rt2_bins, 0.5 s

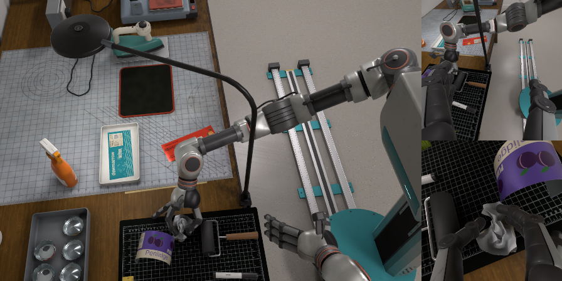R 758 7 28, 19 61 -77, 95 -32 -2, 34, tips 0 -20 144, 23 16 146, 0 32 147, -23 104 128. L 461 135 294, 17 -81 -56, -99 -12 -12, 126, tips 0 76 145, 23 -74 147, 0 -74 147, -23 -74 147. Camera 708 529 1281, -5 -56 -83, -99 12 -2

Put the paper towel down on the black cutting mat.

0 128 128 128 128 128 128 141 128 128 128 128 142 128 128 136 127 128 128 128 128 128 128 128 128 128 0 128 128 128 128 128 128 128 128 128 128 128 128
